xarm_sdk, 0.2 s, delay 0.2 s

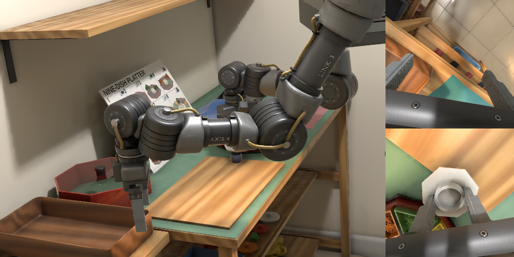R 296 -397 66, 1 0 -100, 91 40 1, 44. L 545 218 156, 0 0 -100, 0 100 0, 110. Base. Camera 412 1339 695, 1 -95 -31, -99 2 -10
right.set_servo_cartesian([295.5, -396.6, 66.4, 179.5, -0.1, 113.9])
right.set_gripper_position(340)
left.set_servo_cartesian([545.2, 217.6, 156.1, 180.0, 0.0, -180.0])
left.set_gripper_position(850)
base.move(0.0, 0.0, 0.0)

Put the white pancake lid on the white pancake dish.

right.set_servo_cartesian([264.3, -475.4, 66.6, 179.6, 0.2, 107.5])
right.set_gripper_position(263)
left.set_servo_cartesian([545.3, 217.7, 156.0, 180.0, 0.0, -180.0])
